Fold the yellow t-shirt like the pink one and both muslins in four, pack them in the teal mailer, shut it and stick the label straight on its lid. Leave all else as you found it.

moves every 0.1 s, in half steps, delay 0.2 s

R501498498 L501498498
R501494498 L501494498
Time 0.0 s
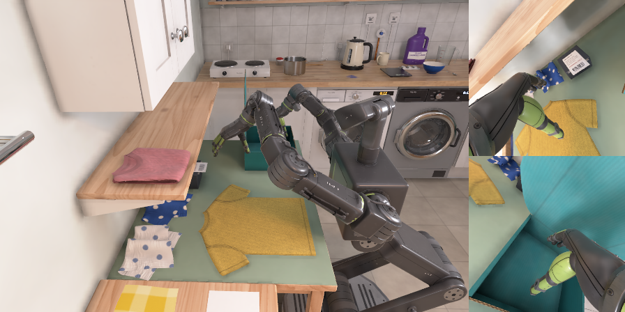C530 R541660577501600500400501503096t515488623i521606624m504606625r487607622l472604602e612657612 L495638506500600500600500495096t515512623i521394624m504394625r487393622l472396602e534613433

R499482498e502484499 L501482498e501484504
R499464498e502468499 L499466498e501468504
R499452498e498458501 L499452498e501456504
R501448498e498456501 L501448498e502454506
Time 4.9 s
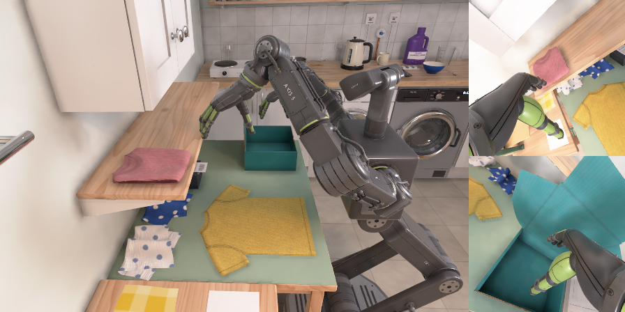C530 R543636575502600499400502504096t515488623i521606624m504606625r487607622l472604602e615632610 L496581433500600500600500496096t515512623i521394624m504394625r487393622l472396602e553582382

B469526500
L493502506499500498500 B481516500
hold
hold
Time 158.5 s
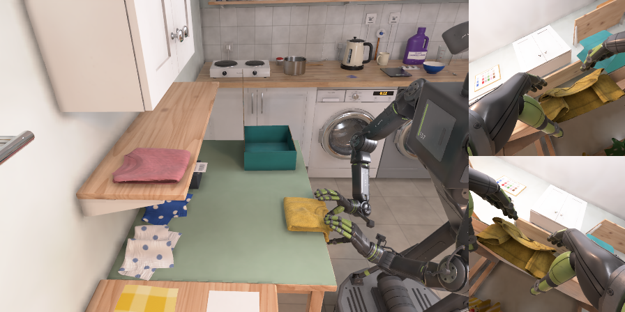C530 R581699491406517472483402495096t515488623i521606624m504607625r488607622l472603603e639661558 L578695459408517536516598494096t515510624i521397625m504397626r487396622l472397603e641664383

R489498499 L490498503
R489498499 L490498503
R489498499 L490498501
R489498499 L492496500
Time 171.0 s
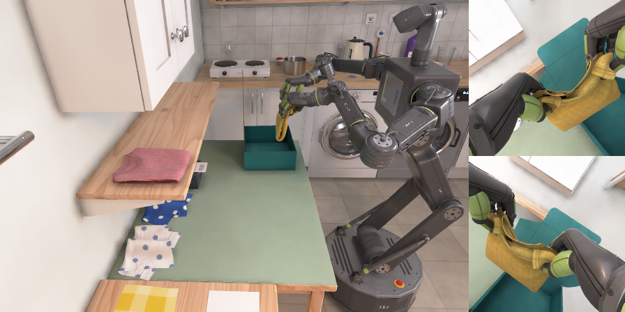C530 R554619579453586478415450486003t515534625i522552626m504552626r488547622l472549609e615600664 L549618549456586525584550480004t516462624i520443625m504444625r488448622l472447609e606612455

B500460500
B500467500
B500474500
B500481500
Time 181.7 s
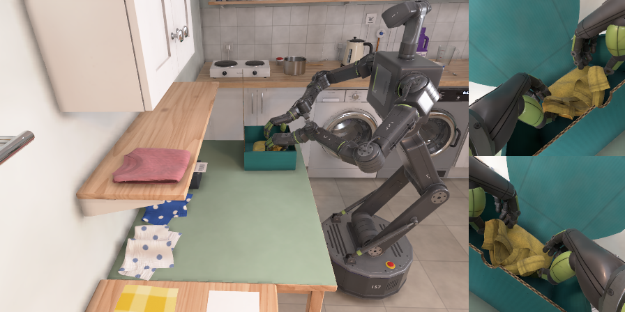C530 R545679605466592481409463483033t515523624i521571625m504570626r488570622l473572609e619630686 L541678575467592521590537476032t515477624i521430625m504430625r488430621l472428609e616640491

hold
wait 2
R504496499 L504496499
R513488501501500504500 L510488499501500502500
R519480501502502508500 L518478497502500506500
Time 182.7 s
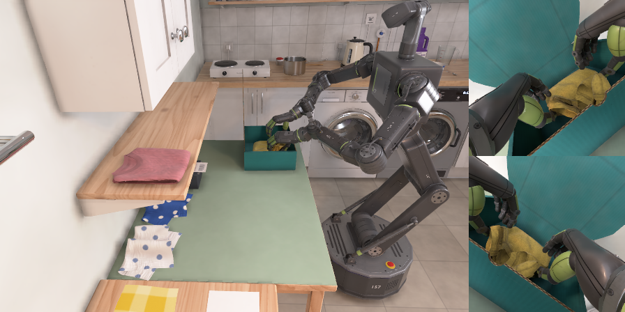C530 R548675605462591481410459484032t515523624i521570625m504570626r488570622l473573609e621630687 L544674575464591522588541476031t515477624i521430625m504430625r488430621l472427609e618640489

R515472500500500506500 L514472496500500506500
R515472502499500504500e501488510 L514472498501500504500
R515470502501500504500 L514470498502500506500
R515470502502500506500 L514470498
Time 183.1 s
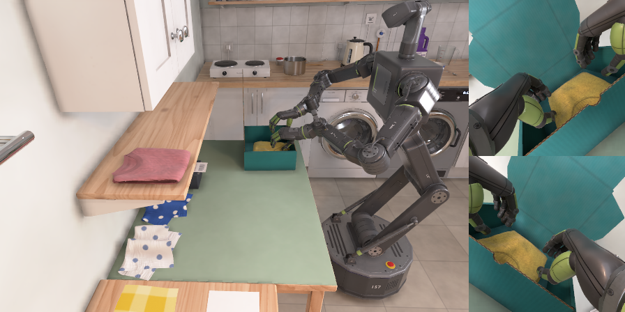C530 R551670605458589482412455484032t515523624i521570625m504570626r488570622l473572609e623630690 L547669574460589522586545476031t515477624i521430625m504430625r488430621l472427609e619639487

R513472501 L514472498499500504500
R511472501501500504500 L510472497
R504468501 L506470498
R501468502499500498500 L501468498
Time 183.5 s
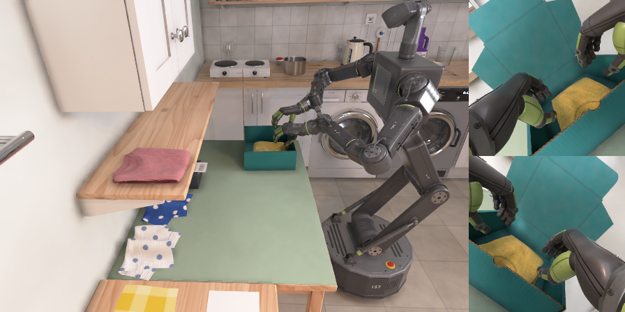C530 R554664606455587482414452483032t515523624i521570625m504570626r488570622l473573609e623628691 L550663574457587522585548476031t515477624i521430625m504430625r488430621l472427609e620638485

R498468501 L499468498501500498500
R500468500499500496500 L497468497501500496500
R501466502499500496500e491474505 L497468497
R499468502 L499468498499500498500
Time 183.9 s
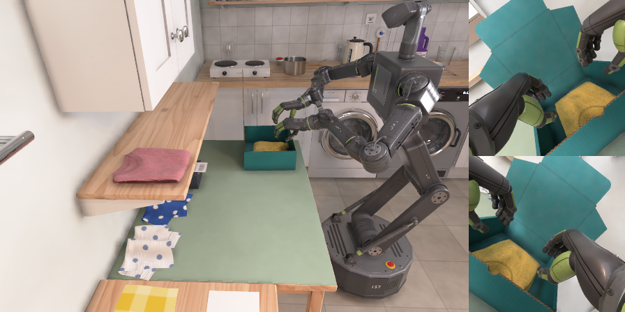C530 R554658606455587482414452483032t515523624i521570625m504570626r488570622l473573609e623625692 L550657573457588522585548476031t515477624i521430625m504430625r488430621l472427609e618635484

R499468502499500498500 L499468498499500496500
R499470502499500496500 L499470498e487476497
R500480500 L499480498
R502492499
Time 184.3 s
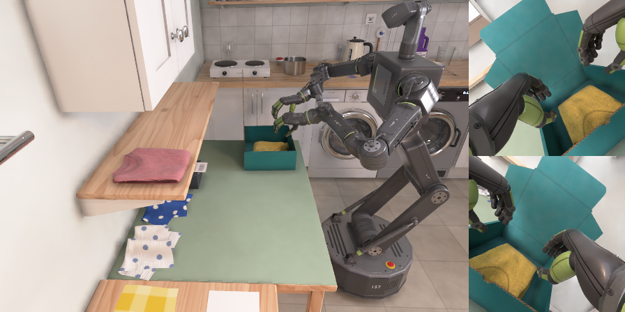C530 R553651607457588482413454483032t515523624i521570625m504570626r488570622l473573609e621620693 L550651573459589522586545476031t515477624i521430625m504430625r488430621l472427609e616631484

L502498499
hold
hold
B500505500
B500514500
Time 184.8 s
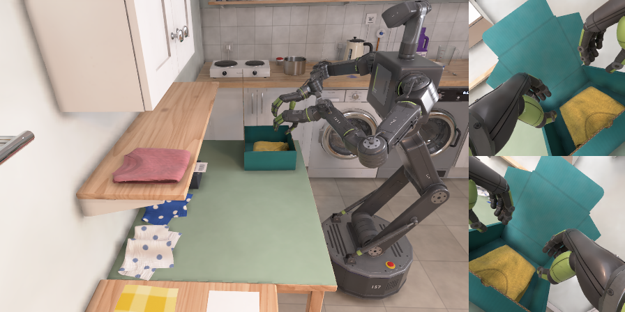C530 R553649607458589482412455484032t515523624i521570625m504570626r488570622l473573609e621618693 L549648573460589522586545476031t515477624i521430625m504430625r488430621l472427609e615629484

B500524500
L501500489502500499500 B500534500
B500543500
B500549500
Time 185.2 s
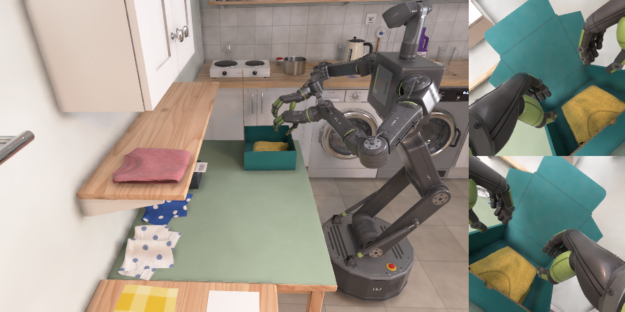C530 R553649603458589481412455484032t515523624i521570625m504570626r488570622l473573609e620619688 L549648569460589522586545476031t515477624i521430625m504430625r488430621l472427609e615629478

B500555500
B500559500
B500561500
B500562500
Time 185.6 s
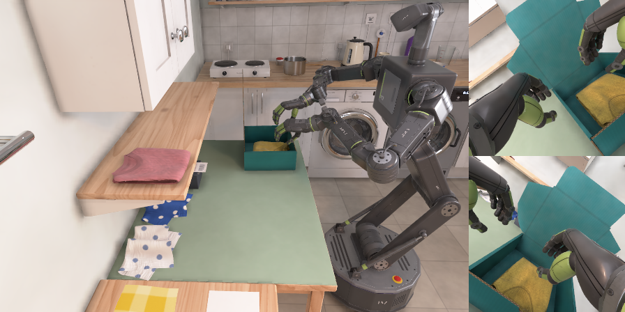C530 R552649581458589482412455483032t515523624i521570625m504570626r488570622l473573609e619619667 L548649547460589522586545476031t515477624i521430625m504430625r488430621l472427609e614629457

B500562500
B500559500
B500555500
B500549500
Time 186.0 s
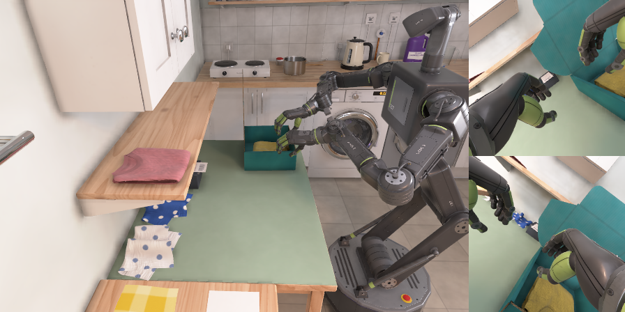C530 R551649554458589482412455484032t515523624i521570625m504570626r488570622l473573609e618618640 L547648520460589522586545476031t515477624i521430625m504430625r488430621l472427609e613629431

B500543500
B500535500
B500526500
B500516500
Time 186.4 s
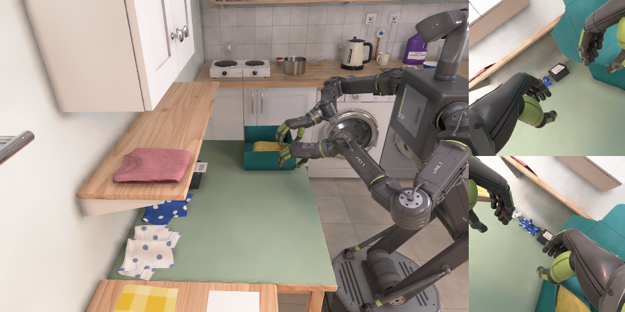C530 R550649531458589482412455483032t515523624i521570625m504570626r488570622l473573609e618618618 L546649497460589523586545476031t515477624i521430625m504430625r488430621l472427609e612629409

B501507500
B506505500
B515509500
B525517500
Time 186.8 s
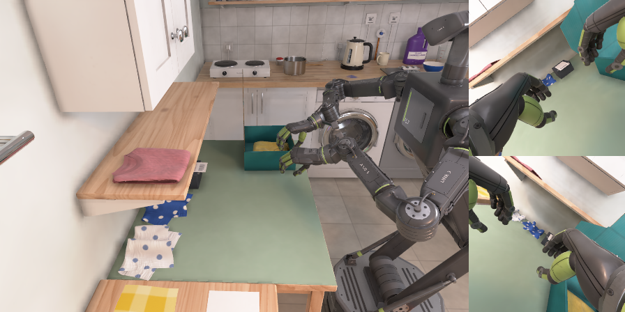C530 R550649523458589482412455484032t515523624i521570625m504570626r488570622l473573609e617618611 L546648489460589523586545476031t515477624i521430625m504430625r488430621l472427609e611629401

B535524500
B543530500
B548534500
B551536500
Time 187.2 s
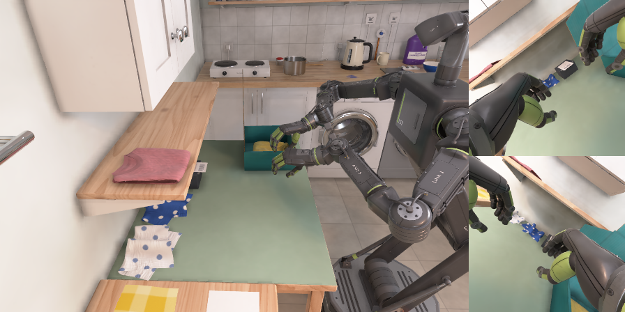C530 R540649519458589481412455484032t515523624i521570625m504570626r488570622l473573609e607619604 L537648485460589522586545476031t515477624i521430625m504430625r488430621l472427609e601629394

L503496503 B551536500
B550535500
B546532500
B540527500
